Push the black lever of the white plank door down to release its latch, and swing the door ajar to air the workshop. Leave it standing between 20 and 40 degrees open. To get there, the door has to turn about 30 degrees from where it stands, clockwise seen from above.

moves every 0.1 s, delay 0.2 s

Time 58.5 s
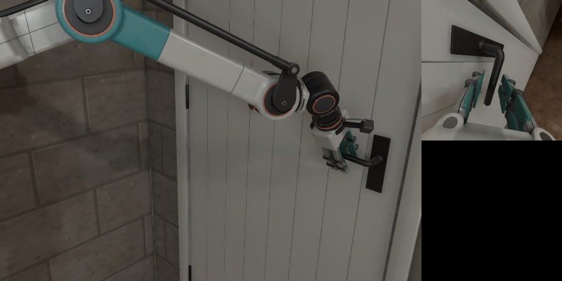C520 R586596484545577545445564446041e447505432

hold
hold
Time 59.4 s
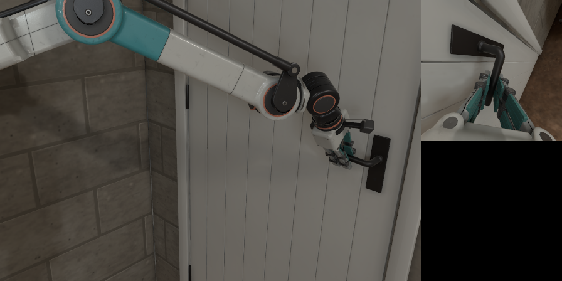C520 R586596484545577545446564445015e447505432

R501509498486500486500
R502510498485500486500
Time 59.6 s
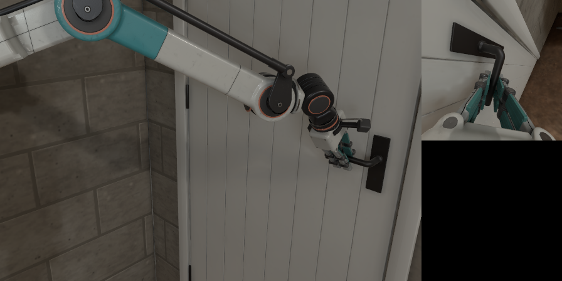C520 R586598484550577540450564442015e446504433

R502510497485500486500
R503510496485500485500
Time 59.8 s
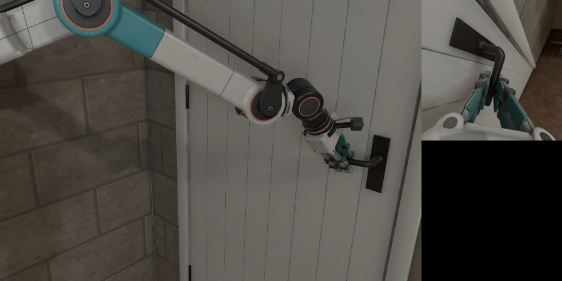C520 R586600483558575533456562435015e445503435

R503510495485500485500
R504509494486500486500
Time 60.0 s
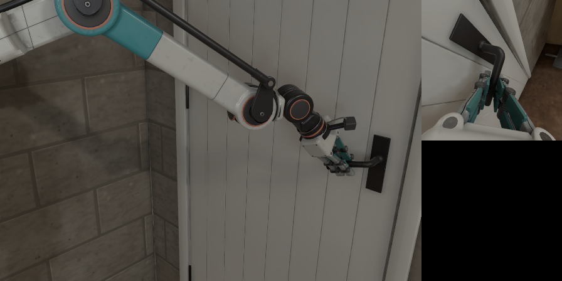C520 R587602483565571525462559429015e444502438

R504508494486500487500
R503506494488500489500
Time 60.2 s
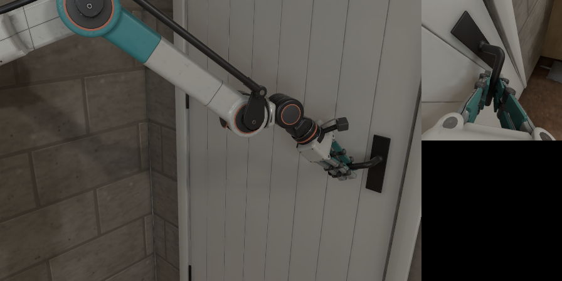C520 R588604482573566518468556423015e444503440

R501505493490500491500
R494503489494502495500
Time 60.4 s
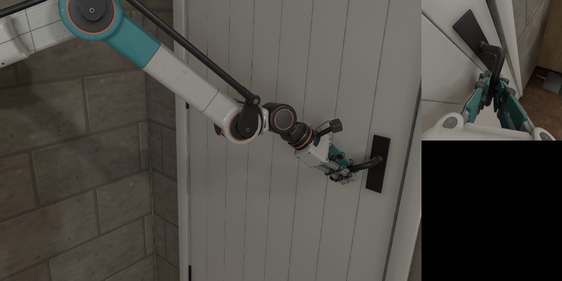C520 R588606481578561512473551419015e444505442

R486501484497503498500
R477500479498505500500
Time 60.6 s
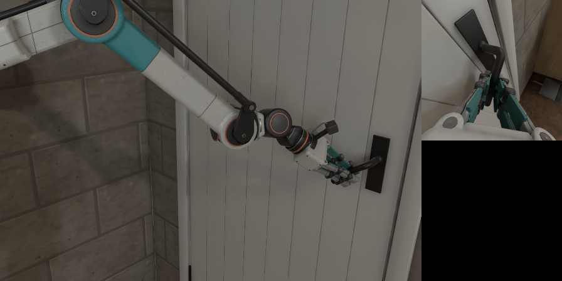C520 R588607480581557509475549416015e444506443

R470499475499506501500
R462498473502507503500
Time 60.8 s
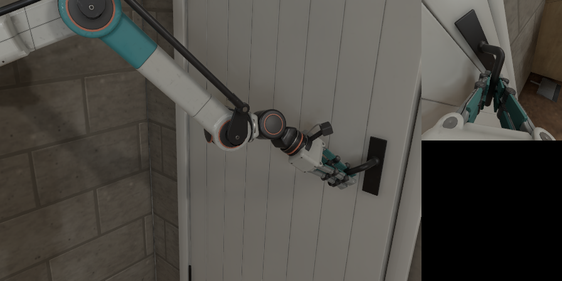C520 R584607477582557506472549417015e443504443

R456497472504508505500
R452495473507508507500
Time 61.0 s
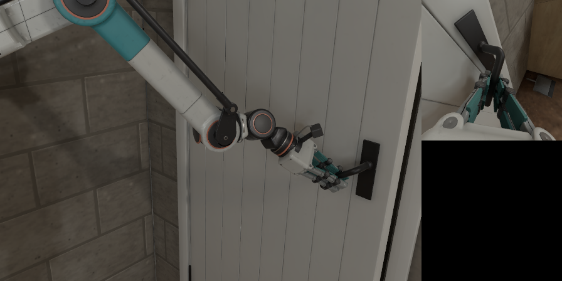C520 R577607472581558502467550420015e441499442

R451494476510508508500
R450493478512508509500
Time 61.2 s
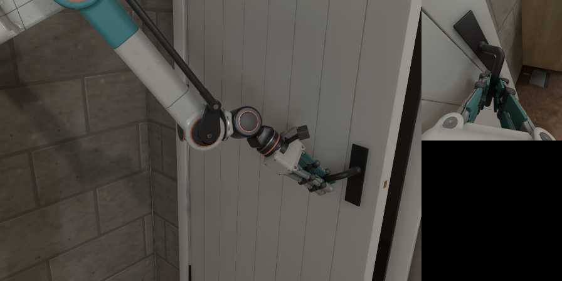C520 R567606466579561500459553425015e438491440

R450492479513508509500
R449492481513508508500
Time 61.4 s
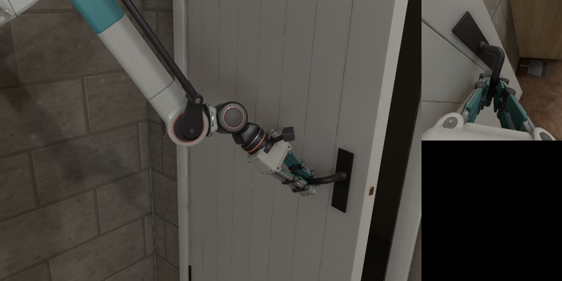C520 R556604461575566501451557434015e434483438

R448492482513508507500
R449491485514508507500
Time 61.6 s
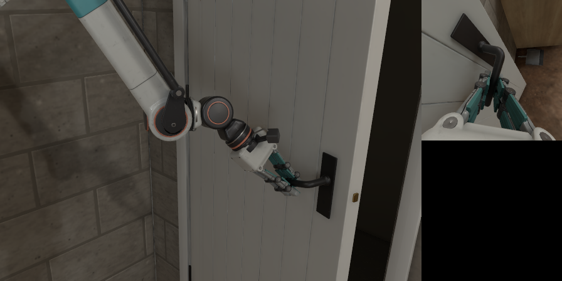C520 R545602457571571503443560444015e430476435

R451491487515507507500
R455491489513506506500
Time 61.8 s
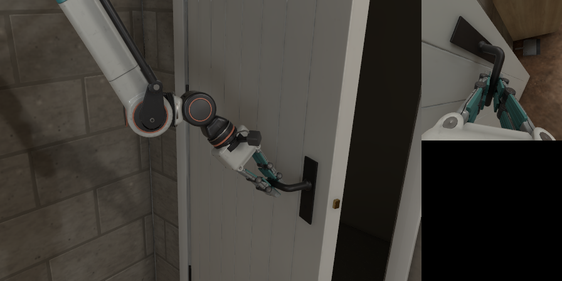C520 R533600453567574506436562455015e425469432

R460492491512506504500
R469494494509504503500
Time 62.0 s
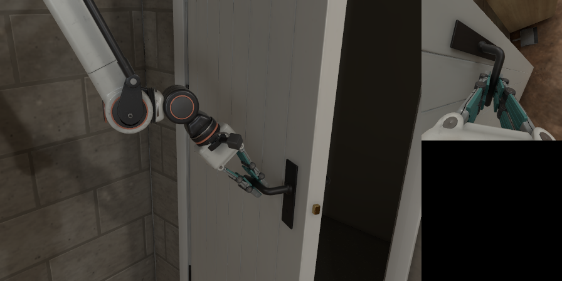C520 R523598450564576511430564467015e420464429

R477496496505503502500
R486498498502501501500
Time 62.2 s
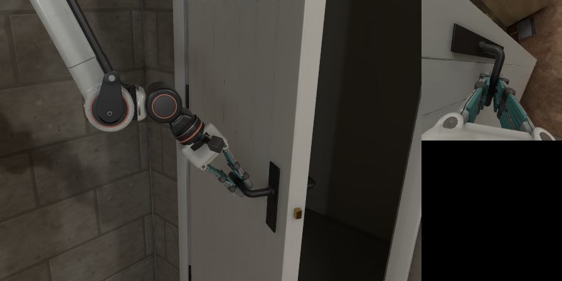C520 R515596448563577515427564476015e415460426

R492499499501500501526
R495498500
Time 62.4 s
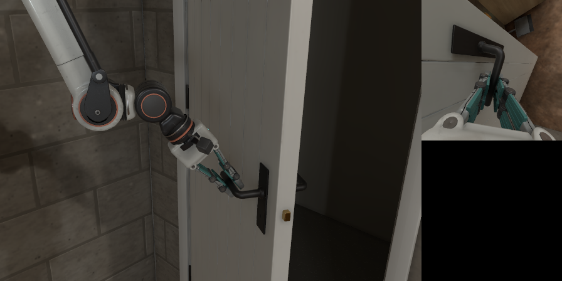C520 R511596448562577515426564479015e413458425

hold
hold
